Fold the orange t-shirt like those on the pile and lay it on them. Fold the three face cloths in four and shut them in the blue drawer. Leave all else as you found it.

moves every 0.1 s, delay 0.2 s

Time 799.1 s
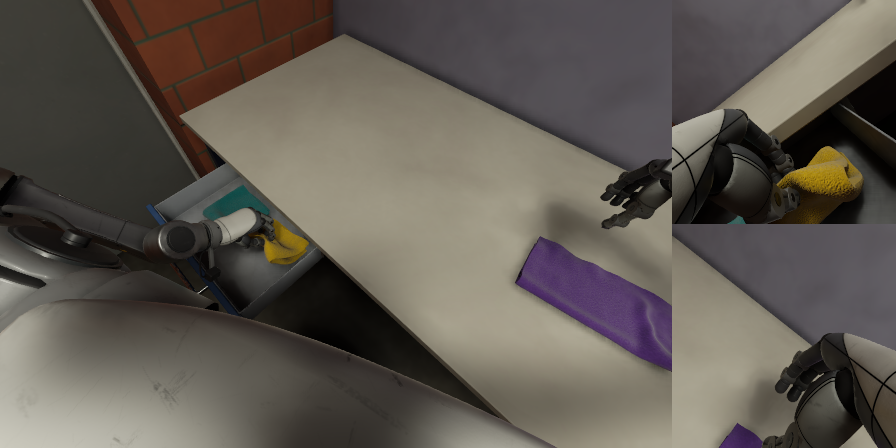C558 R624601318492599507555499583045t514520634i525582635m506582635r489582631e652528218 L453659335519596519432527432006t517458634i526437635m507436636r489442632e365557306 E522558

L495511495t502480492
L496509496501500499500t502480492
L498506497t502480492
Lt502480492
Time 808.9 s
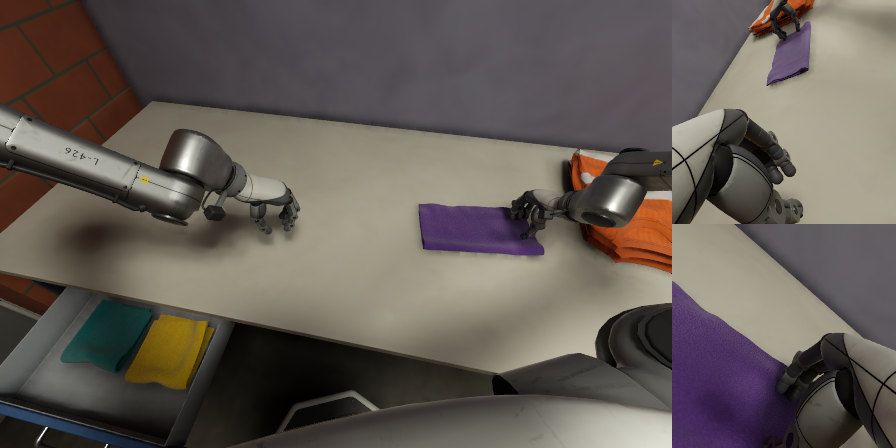C552 R622644359500600500505500600045t514520634i525582635m506582635r489582631e644529280 L474624345495600497407495463022t516467634i525429635m506428635r489429631e396513304 E488552

R503478491 L547502516502510498500t500499500m500499500
R503475489 L547503515501510498500t500502501m500501500r500501500
R503473487 L548503514501510498500t500499500
R502478489500500500500 L540502510501508498500t500494498i499503499m500503499e547507508
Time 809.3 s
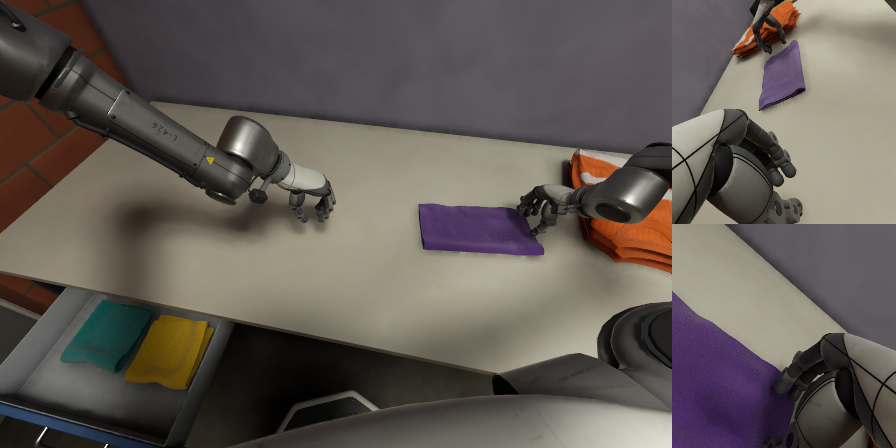C552 R624635356500600500505500600045t514520634i525582635m506582635r489582631e645524273 L494625353498600499402497478020t516466634i525430635m506429635r489429631e424509313 E488552

R500488494 L520501504501504499500t500501500i500499500m500499500e510515506
Li500500501m500500501e486516504
R496498499 Lm500500501e481517504
Le483516503
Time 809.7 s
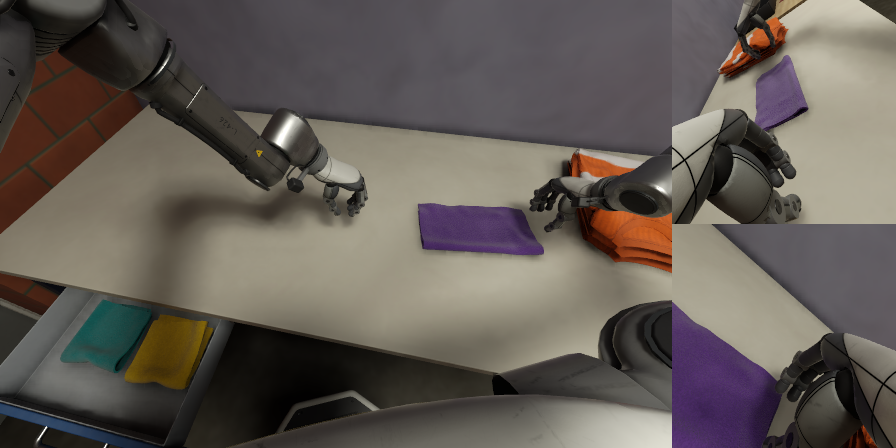C552 R625630354500600500505500600045t514520634i525582635m506582635r489582631e644520268 L505626356498600500401498486018t516465633i524431635m506431635r489430631e432513316 E488552

Le486517503
Le488515502
Le489515502
Le489516502
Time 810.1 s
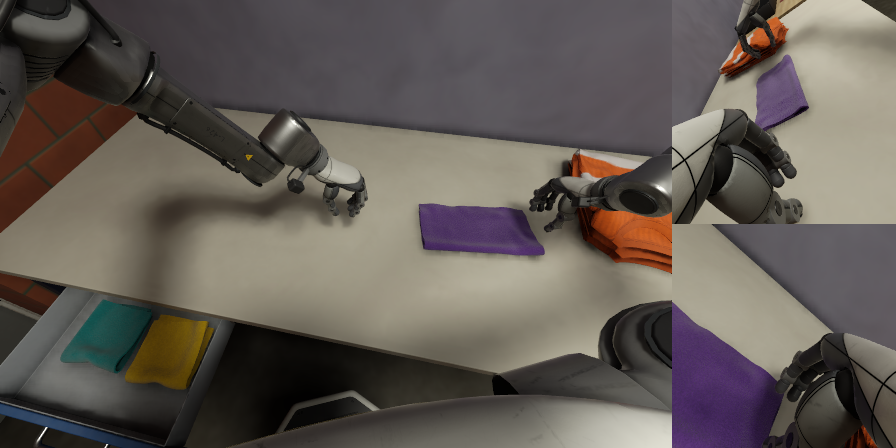C552 R625630353500600500505500600045t514520634i525582635m506582635r489582631e645520268 L505626356499600500401499485021t516468634i525431636m506431636r489430631e426518316 E488552

Le489518502
Le489520502
Le488519501
Le490519501
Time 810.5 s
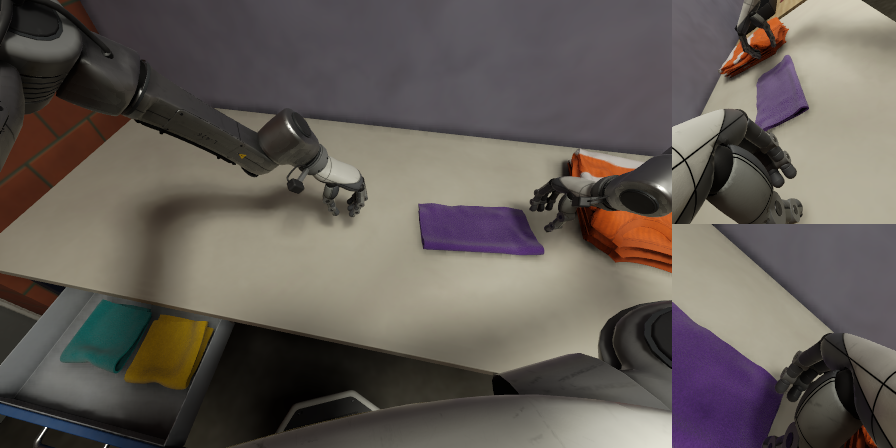C552 R625629353500600500505500600045t514520634i525582635m506582635r489582631e645520268 L505626356499600500401499485021t516468634i525431636m506431636r489430631e420525317 E488552

Le490523501
R500496497 L505500500500502500500t500499500r500501500e494528502
R501486492 L522502504500505499500e513529506
R502478487500501500500 L539504506500508499500e532528509
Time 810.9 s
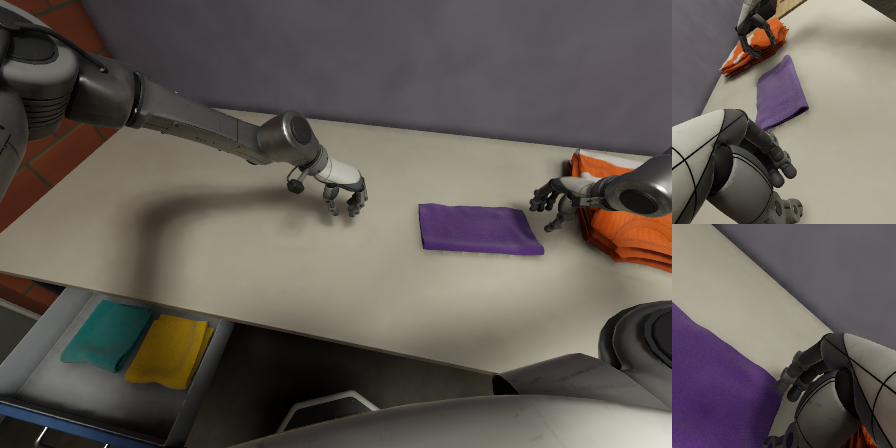C552 R625630353500600500505500600045t514520634i525582635m506582635r489582631e645520268 L505626356499600500401499486021t516468634i525431636m506431636r489430631e416534317 E488552

R502476484500504500500 L547506505500508499500e543526509
R502477483500506500500 L546507505500506499500
R501477482500506500500 L544508504501506498500
R500476480500506500500 L543509503501506498500
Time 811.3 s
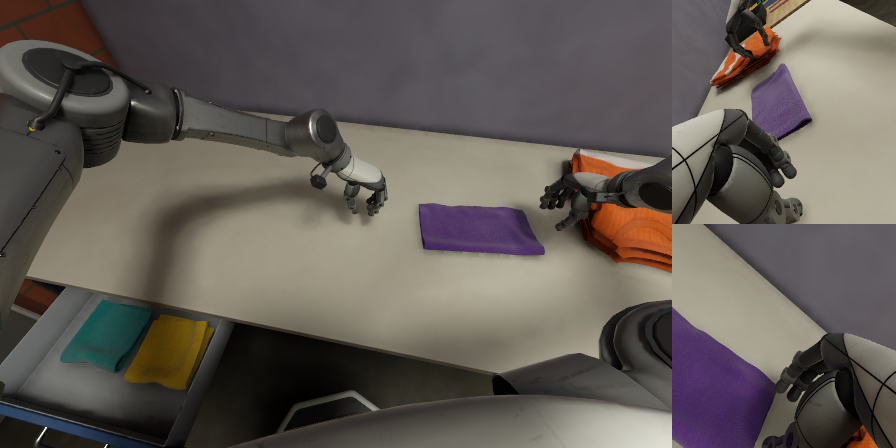C552 R626621348500600500509500600045t514520634i525582635m506582635r489582631e645514258 L521628359500600499400500496020t516467634i525431636m506431636r489431631e431544320 E488552

R500476478500506500500 L543511502501506498500
R500478478500506500500 L541511501501505499500
R500483481499505500500 L533509499502504499500
R499488487499503500500 L522506498502503499500
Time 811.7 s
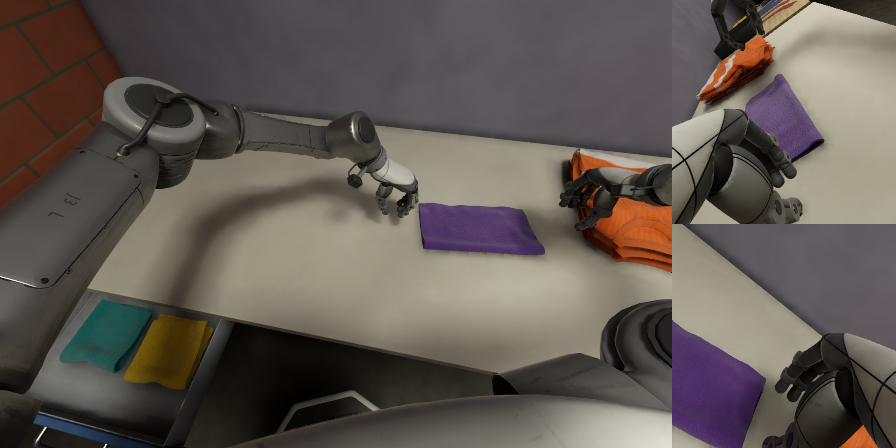C552 R627611340500600501518499598045t514520634i525582635m506582635r489582631e643508246 L540633360502600499400502505020t516467634i525431636m506431636r489431631e450554319 E488552

R498494493 L509503499501501499500
hold
R499499499 L499499499
hold
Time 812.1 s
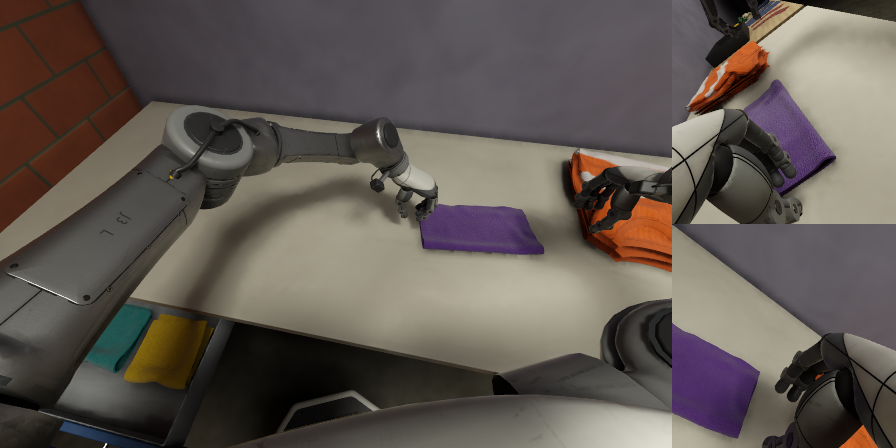C552 R627607336500600500522500598045t514520634i525582635m506582635r489582631e642506243 L548635361502600499400503508020t516467634i525431636m506431636r489431631e456558318 E488552

L500498498
hold
hold
L498498498
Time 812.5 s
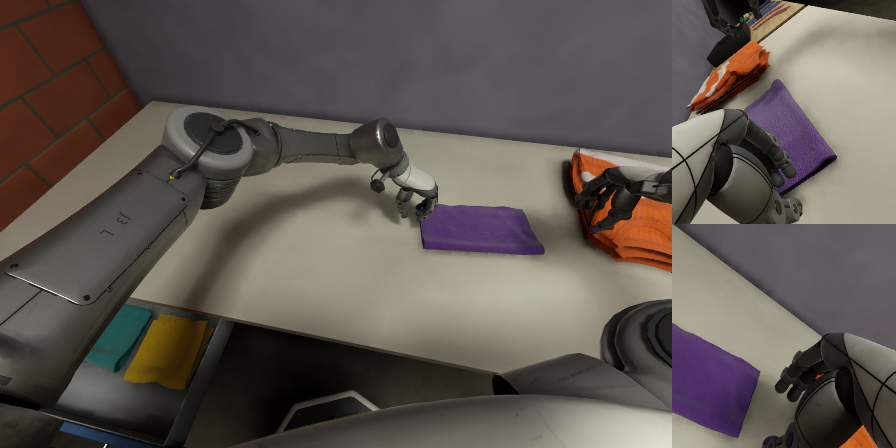C552 R627607336500600500522500598045t514520634i525582635m506582635r489582631e642506243 L548635360503600500400503508020t516467634i525431636m506431636r489431631e456557318 E488552

hold
hold
L506501499502500500500
L514504499505500500500
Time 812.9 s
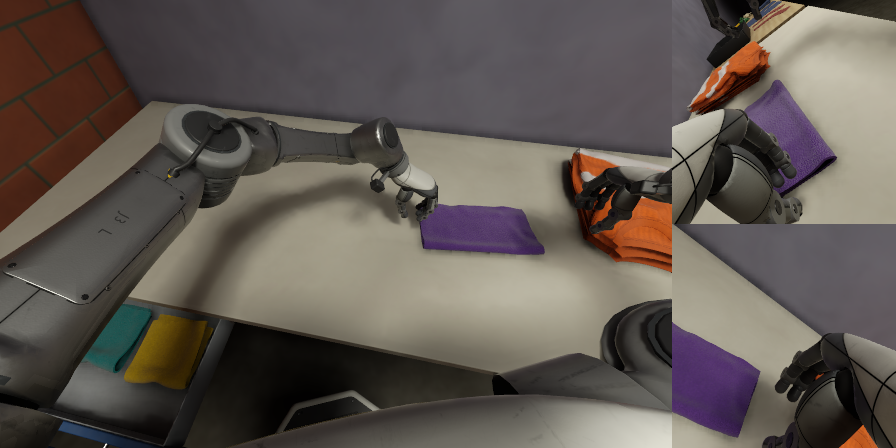C552 R627607336500600500522500598045t514520634i525582635m506582635r489582631e642506243 L548635360503600500400503508020t516467634i525431636m506431636r489431631e456557318 E488552

L522507498508500499500
L526509499510500499500
L524510498511500499500
L519510497511500499500
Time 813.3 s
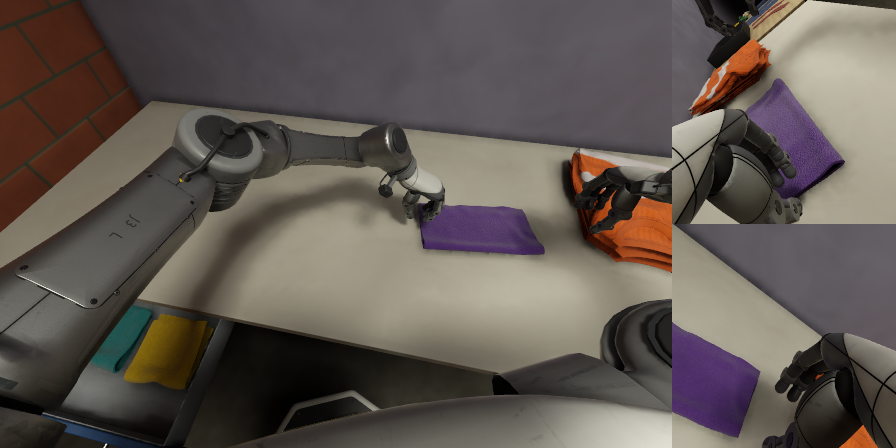C552 R627607336500600500522500598045t514520634i525582635m506582635r489582631e642506243 L557638361503599510400503508020t516467634i525431636m506431636r489431631e463559317 E488552

L513510497510500499500
L508510497507500499500
L503509498504500499500
L502509498
